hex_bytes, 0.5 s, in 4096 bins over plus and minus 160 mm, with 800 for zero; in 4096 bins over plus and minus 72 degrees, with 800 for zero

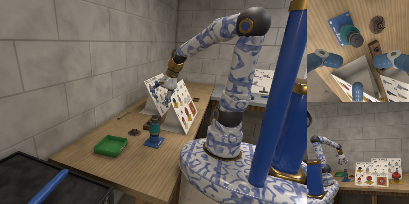R 54 298 895, -26 94 22, -24 -28 93, 49, tips 0 -32 133, 28 16 133, -28 16 133. Base. Camera 1416, 1 32 95, 100 -3 0

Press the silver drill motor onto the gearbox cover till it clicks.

done
